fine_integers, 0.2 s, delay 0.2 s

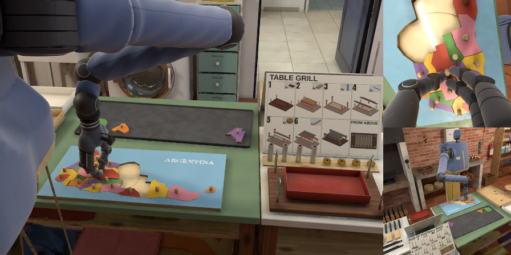R 492 -156 847, 10 2 -100, -88 46 -8, 2, tips 0 -13 177, 15 13 179, -15 8 177. Base. Camera -636 -547 1670, 86 5 -50, 5 -100 -2
49164,-15554,84708,-15866,26045,-541,158,0,-1325,17685,1517,1343,17907,-1517,824,17741,0,0,0

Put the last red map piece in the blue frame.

49661,-15332,83908,-16460,27020,3,0,0,-881,17499,1517,827,17741,-1517,797,17730,-2,0,-1
